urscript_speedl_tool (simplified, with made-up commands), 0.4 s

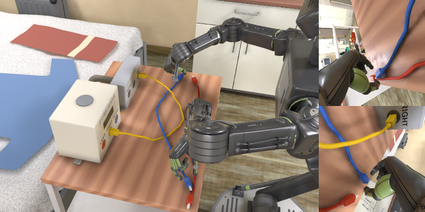R 94 929 1280, 50 74 45, -84 30 44, 22, tips 15 21 124, 16 73 125, 6 44 74, -10 40 66, -21 39 59. L 96 928 704, 31 77 -56, 95 -19 26, 22, tips 15 -21 124, 15 -73 125, 6 -43 74, -10 -40 66, -21 -39 60. Base. Camera 1809, 0 66 75, 100 0 0

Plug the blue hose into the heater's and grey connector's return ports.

right: speedl(in_tool([0.025, 0.012, 0.029, 0.00, 0.00, 0.00]), a=5)
right: rq_move(211)
right: set_thumb([0.000, 0.010, 0.000])
right: set_index([0.000, -0.010, 0.000])
right: set_middle([0.000, 0.000, 0.000])
right: set_ring([0.000, 0.000, 0.000])
right: set_little([0.000, 0.000, 0.000])
left: speedl(in_tool([0.028, -0.010, 0.035, -0.21, -0.12, 0.13]), a=5)
left: rq_move(212)
left: set_thumb([-0.002, -0.010, 0.000])
left: set_index([0.000, 0.009, 0.000])
left: set_middle([0.000, 0.000, 0.000])
left: set_ring([0.000, 0.000, 0.000])
left: set_little([0.000, 0.000, 0.000])
set_base([0.000, 0.000, 0.000])
